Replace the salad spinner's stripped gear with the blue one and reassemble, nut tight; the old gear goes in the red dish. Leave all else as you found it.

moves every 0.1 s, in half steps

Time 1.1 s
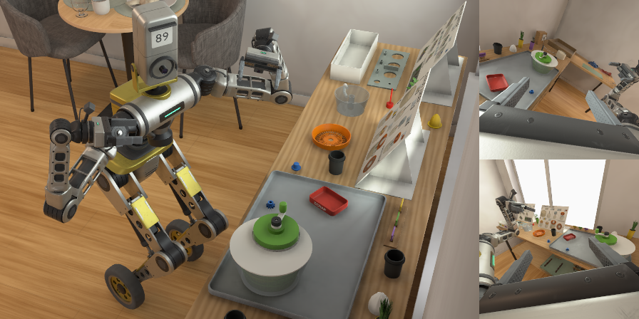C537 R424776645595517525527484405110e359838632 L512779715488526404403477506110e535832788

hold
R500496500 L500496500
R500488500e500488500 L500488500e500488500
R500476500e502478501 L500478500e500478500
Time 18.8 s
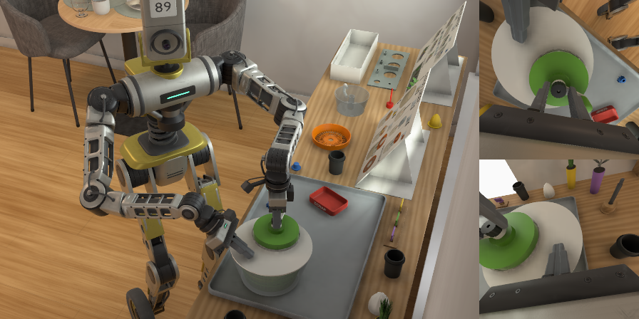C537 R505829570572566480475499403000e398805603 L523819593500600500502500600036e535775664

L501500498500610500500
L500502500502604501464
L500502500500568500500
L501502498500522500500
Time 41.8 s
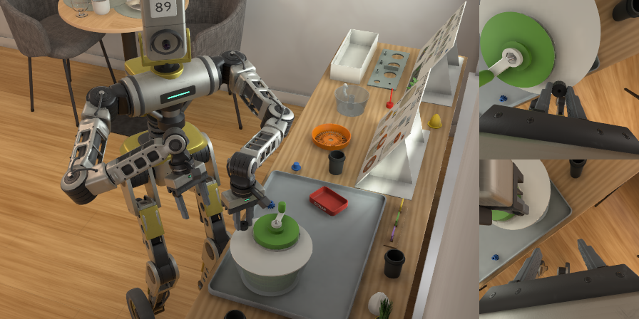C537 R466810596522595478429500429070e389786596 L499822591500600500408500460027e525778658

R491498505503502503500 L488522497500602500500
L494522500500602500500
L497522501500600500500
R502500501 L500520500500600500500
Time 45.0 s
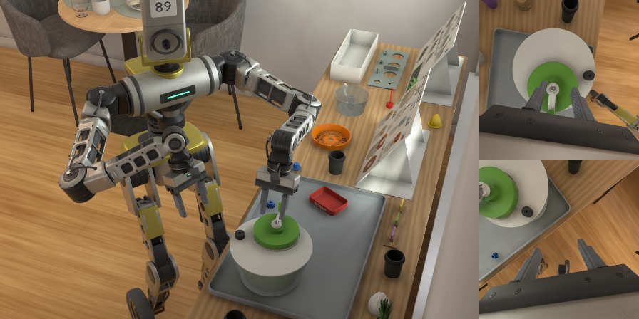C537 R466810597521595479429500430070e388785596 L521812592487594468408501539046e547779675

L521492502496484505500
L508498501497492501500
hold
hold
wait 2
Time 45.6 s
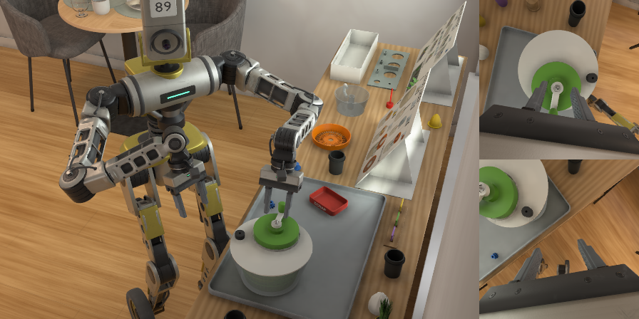C537 R465810597521595479428500430070e388785596 L522811592488593466406501534046e549779677

L500518500497500501500
L501534498494498504500
R500500500 L502538501494496504500
L500532500495496502500
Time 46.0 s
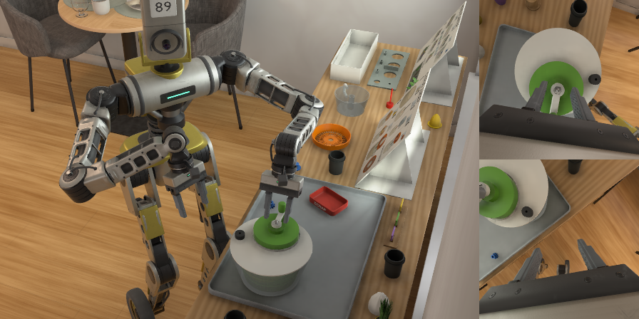C537 R466810597521595479429500430070e388785596 L523816592487592463406500534046e550783680

L500524500
L500518500
hold
hold
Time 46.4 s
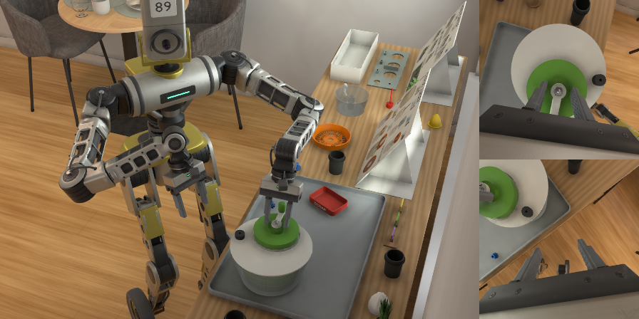C537 R465810597521595479429500430070e388785596 L523821592487591462405500532046e550785681

L500500500500500500460
L500500500500500500460
L500500500500500500463
hold
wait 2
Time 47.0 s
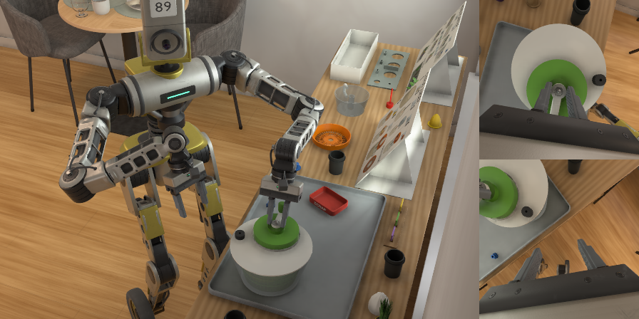C537 R465810597521595479428500430070e388785596 L523821592487591462405500532029e550785681

L500484500
L500468500
L500460500
L504468502
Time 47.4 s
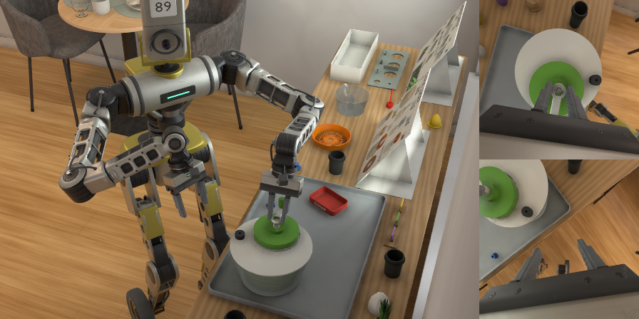C537 R465810597521595479428500430070e388785596 L523815592487591462405500532029e550783680

L517486507503500499500
L532504516
L550522525504500500500
L569534533504500500500
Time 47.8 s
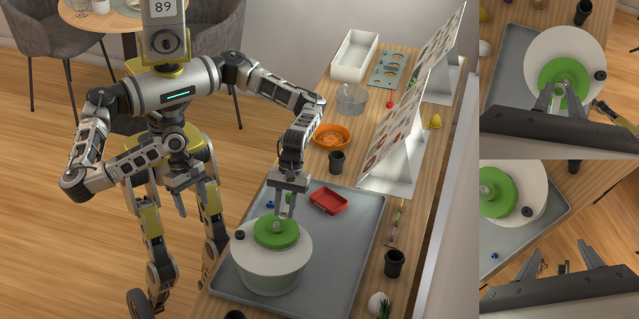C537 R465810597521595479429500430070e388785596 L529815595487592464405500532029e552782683

L583546539505500498500
L588556543505500498500
L579570539505500498500
L565582531505500498500
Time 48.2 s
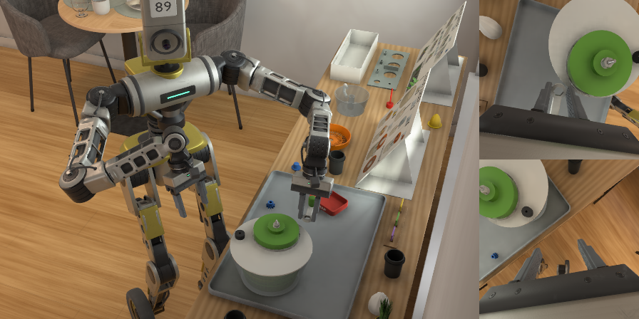C537 R465810597521595479429500430070e388785596 L545825602488594467405500532029e557786693

L544594520507500499500
L523600512505500498500
L508596506505500498500
L501584503503498497500
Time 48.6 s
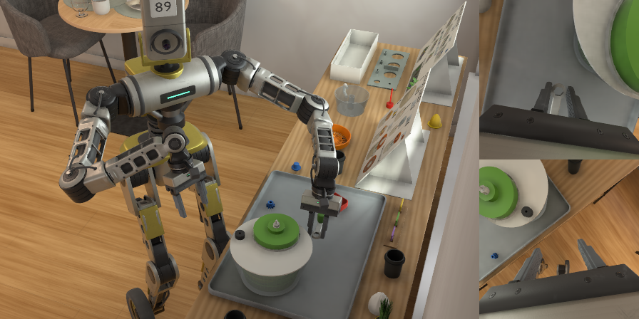C537 R465810597521595479428500430070e388785596 L554846606489595471405499533029e555793694

L500562500503500497500
L500544500
L500526500
L499516502
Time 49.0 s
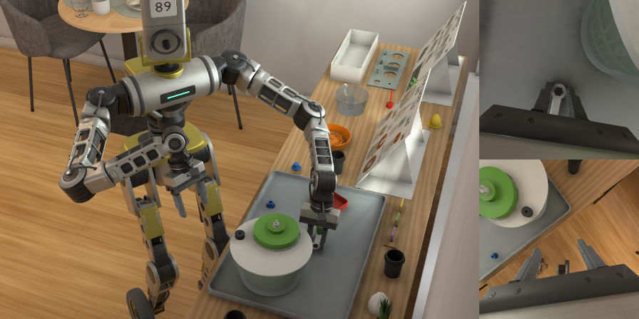C537 R465810597521595479428500430070e388785596 L554859607490596473405500533029e553797693

L500506500
L500502500500500500517
hold
hold
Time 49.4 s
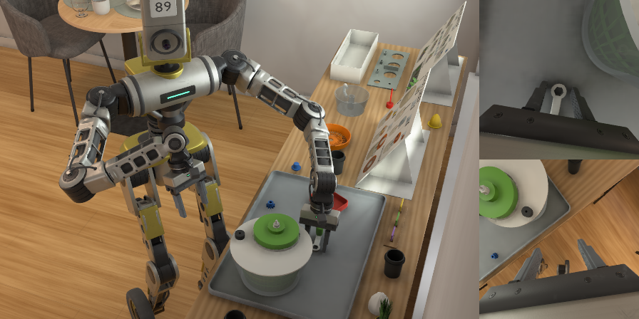C537 R465810597521595479428500430070e388785596 L554860607490596473405500533046e553797693

hold
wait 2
R518502499e512488496 L500482500500494500500
R538502498498500499500e528478494 L500460500500486500500
R562504498e554480496 L503434499497470501500
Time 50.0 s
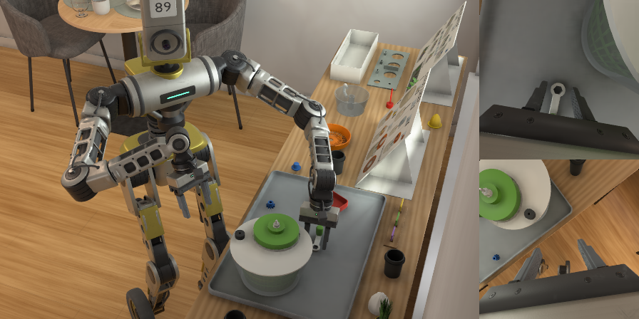C537 R469810596521595478428500430070e391783595 L554856607492596472404500528046e554796694

R582504495497500497500e571492501 L505412498496454500500
R602506495497500497500 L510394496494440498500
R613508495497500497500 L513384495494434498490
R620506494495500496500 L520390493496436500500
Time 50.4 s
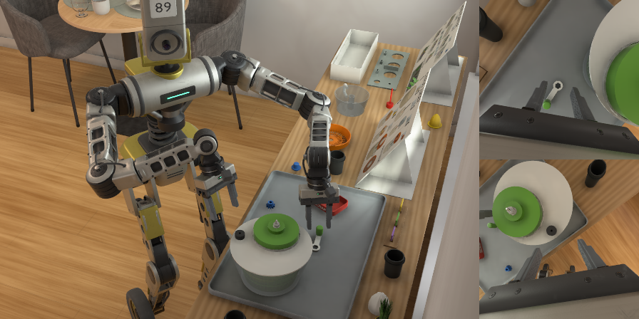C537 R490812595522595477428500430070e410781597 L555834606505594467401501487041e557789695

R620506494496500494500 L526404494496442500500
R613506495496500494500 L525430493496454500500
R600506494495500496500 L522452494497468501500
R580506496 L515470495500480500500
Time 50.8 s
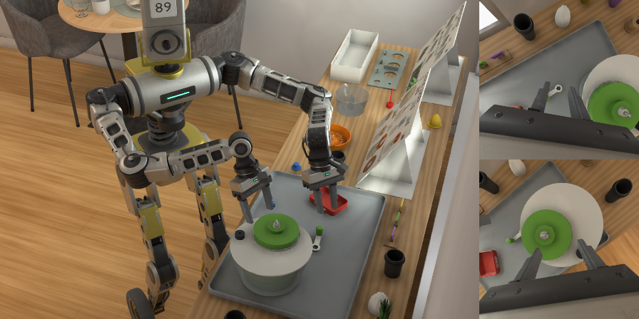C537 R514813593525593474428500430070e430778604 L561817604516593468411500454036e557782692

R558504496497500497500 L510484496500490500500
R538502496 L505492498500496500500
R525500497
hold
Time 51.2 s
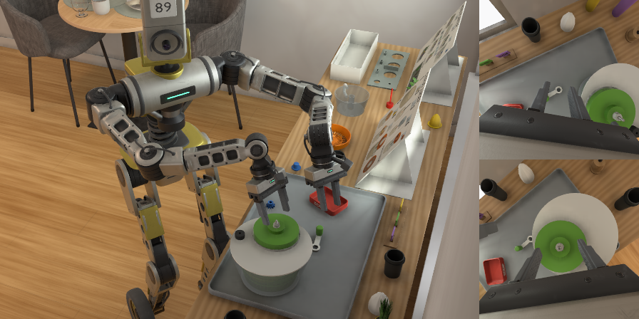C537 R523814592526593473428500430070e438776609 L562815604518594469414500449036e557781691

R503500499
L498502499
hold
hold
hold
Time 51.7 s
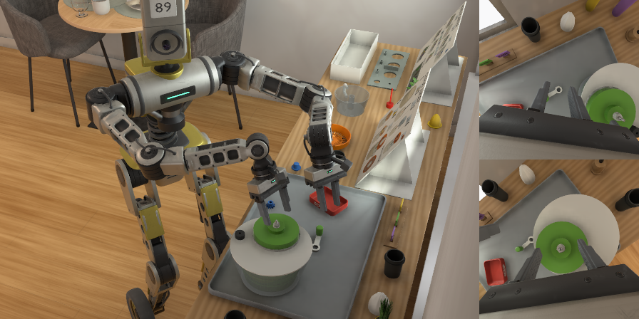C537 R524814592526593473428500430070e439776609 L562815604518594469414500449036e557781691

R499518502
R499536502
R500542500499500497500
R500536500
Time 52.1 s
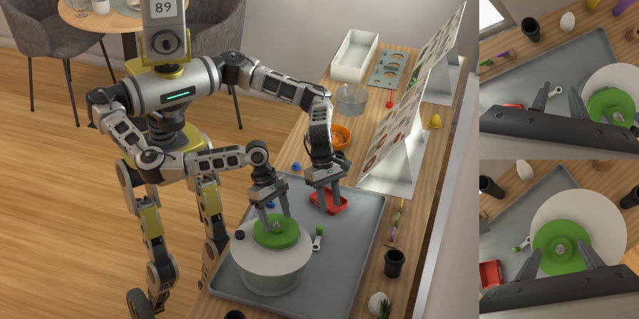C537 R524820592527592473428500430070e438780609 L562815604518594469414500449036e557781691

R498528499500500500500
R500518500
R500508500
hold
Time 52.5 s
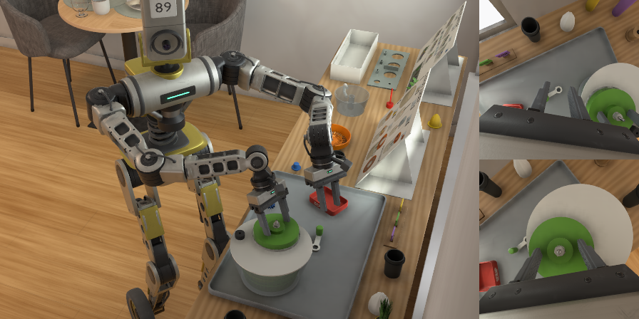C537 R524824592527592473428500430070e437782609 L562815604518594469414500449036e557781691

R500500500500500500460
R500500500500500500460
R500500500500500500460
R500500500500500500490
R500500500500500500490
R500500500500500500490
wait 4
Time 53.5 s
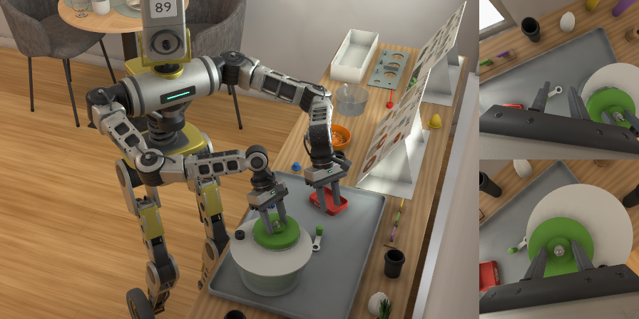C537 R524824592527592473428500430047e437782609 L562815604518594469414500449036e557781691

R500484500
R500466500
R500452500
R500446500
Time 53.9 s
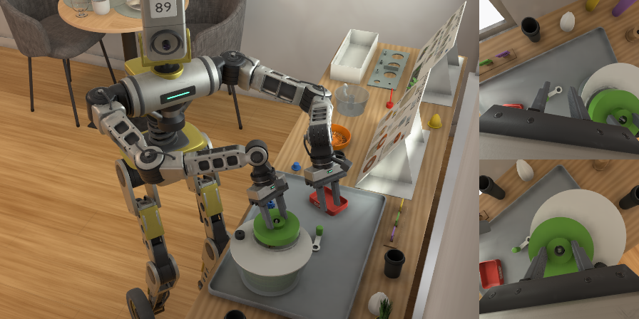C537 R524818592527592473428500430047e438779609 L562815604518594469414500449036e557781691

R500446500
R498450499 L498500499
R493462495 L484500491500504500500
R484474487 L465502481498508499500
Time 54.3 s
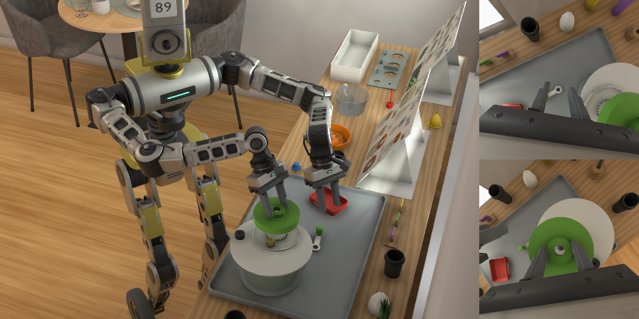C537 R523808592527592473428500430047e438773608 L561815603517594469413500450036e556781690

R467486471 L442504467498514499500
R447494456 L423504457500518500500
R428498439 L403504447500522500500
R415496428 L394504443498524499500
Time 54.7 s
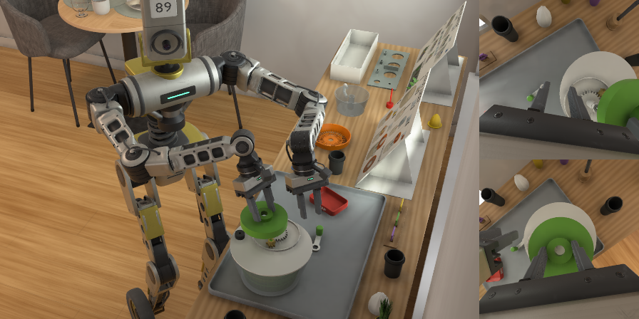C537 R512806583527592472428500430047e428773602 L545816595513593467408500462036e551782682

R407494422 L397504446498522499500
R407494422 L406504450500520500500
R412496426 L426504460500518500500
R421496435 L447502471498514499500
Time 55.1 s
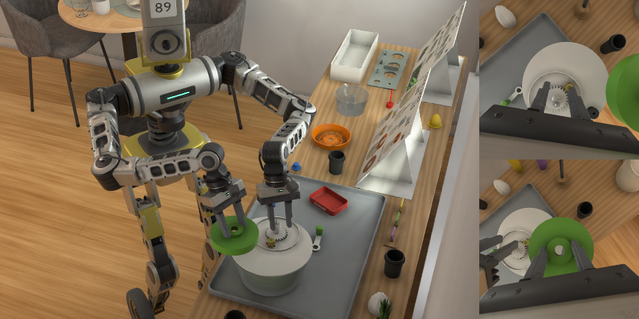C537 R492804567527592473428500430047e409775596 L524817584509593465403500477036e542781671

R437496448 L468500482498508499500
R455496462 L480500490499504502500
R471498475 L490502494
R483500484
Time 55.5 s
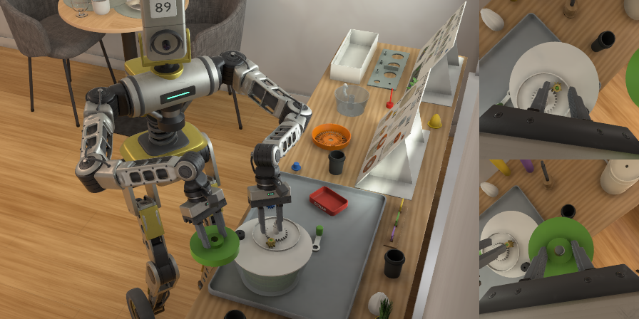C537 R481804558527592473428500430047e401775594 L519817582507593464402500481036e539781668

R490500492
hold
hold
hold
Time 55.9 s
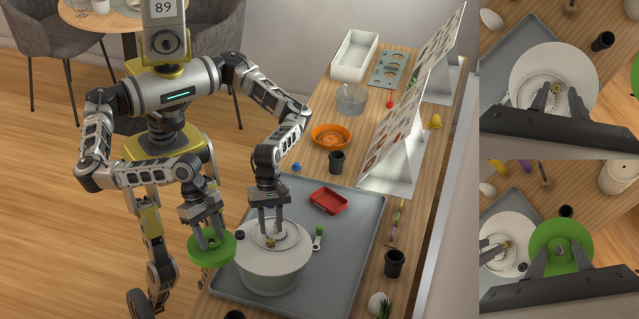C537 R480804557527592473428500430047e400775594 L519817582507593464402499481036e539781668

L501514503501506498500
L501528503501512498500
L502534501498514499500
L502530501498512499500
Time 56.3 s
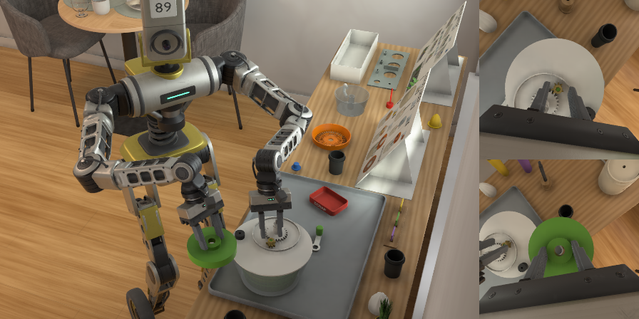C537 R480804557527592473428500430047e400775594 L519823582504593463401500489036e540784669

L501526503500508500500
L500520500500504500500
L500516500
L500512500
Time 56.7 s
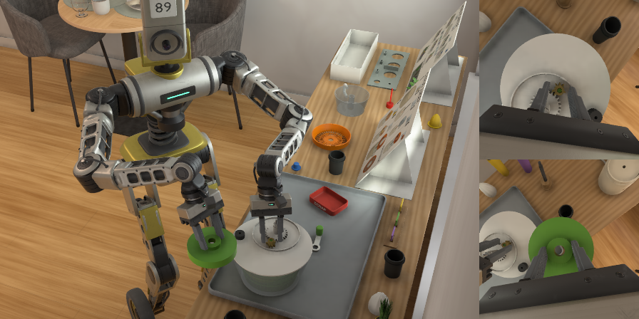C537 R480804557527592473428500430047e400775594 L519827582504593463400500491036e540786670

L498506499
hold
hold
L500500500500500500464
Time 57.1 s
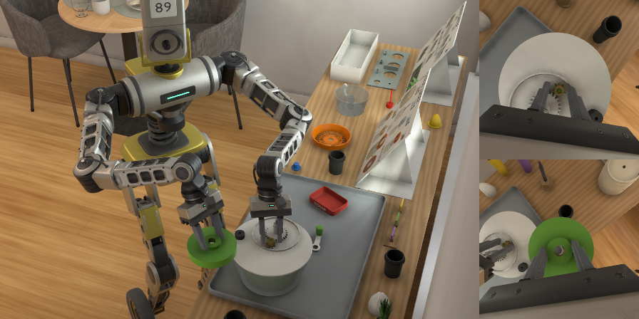C537 R480804557527592473428500430047e400775594 L519828582504593463400500491033e540786670

hold
hold
hold
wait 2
L500482500
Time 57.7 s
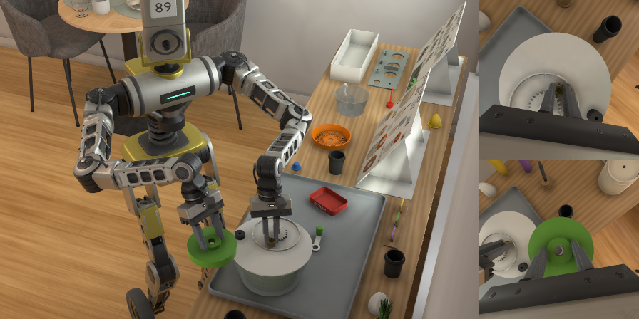C537 R480804557527592473428500430047e400775594 L519828582504593463400500491016e540786670

L500460500
L500438500500496500500
L501430503500494500500
L502430505500492500500
